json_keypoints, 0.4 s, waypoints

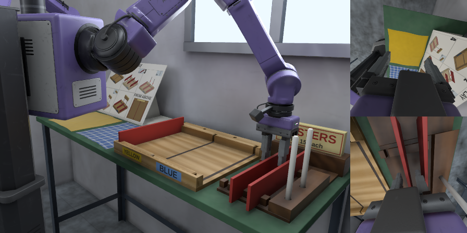R 240 -622 52, 0 0 -100, -37 -93 0, 36. L 540 334 251, 0 0 -100, 92 -40 0, 94. Base. Camera -526 -658 349, 89 38 -25, 40 -92 2
{"right": {"points": [240.8, -622.1, 172.4, 251.0, -595.7, 52.5, 229.9, -647.8, 52.4]}, "left": {"points": [540.2, 333.4, 370.9, 592.8, 310.9, 251.0, 488.2, 356.2, 250.8]}, "base": [0.0, 0.0, 0.000]}

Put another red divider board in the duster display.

{"right": {"points": [241.8, -621.2, 169.4, 251.9, -595.0, 49.4, 230.8, -647.2, 49.5]}, "left": {"points": [539.7, 334.1, 370.8, 592.3, 311.6, 250.9, 487.7, 356.9, 250.7]}}
